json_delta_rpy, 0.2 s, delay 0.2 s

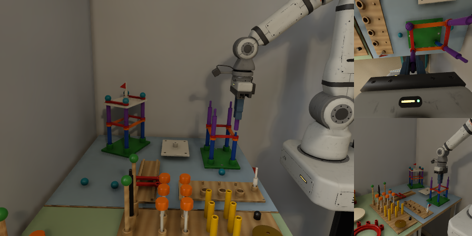R 375 -7 190, 0 0 -100, 2 -100 0, 15. Camera 585 856 433, 0 -96 -29, -100 -1 4

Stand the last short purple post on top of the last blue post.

{"arm": {"position": {"x": 0.1, "y": 0.0, "z": -3.8}, "grip": 0.00}}
